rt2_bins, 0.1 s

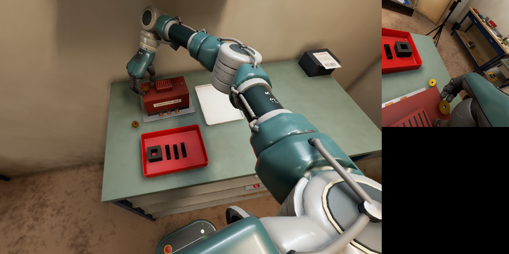R 630 -77 121, -1 1 -100, -43 90 1, 38, tips 15 20 125, 24 73 125, 6 73 126, -10 40 66, -22 39 60. Base. Head -24 57. Camera 118 -32 605, 49 -22 -84, -41 -91 0

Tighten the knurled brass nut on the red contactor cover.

0 129 129 128 128 127 128 160 128 130 128 128 127 128 128 126 128 128 128 128 128 128 128 128 128 128 128 128
